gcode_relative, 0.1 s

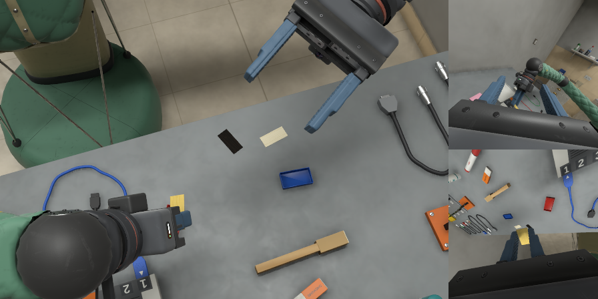R 684 298 194, -29 47 -83, -17 -88 -44, 22. L 628 444 392, 63 -77 -9, -74 -63 23, 72. Camera 862 334 856, -37 7 -93, 19 98 0

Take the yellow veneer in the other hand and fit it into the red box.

T1 G91 G1 X-1.5 Y-3.5 Z-10.0 A-3.2 B-1.3 C-1.4 S19.1
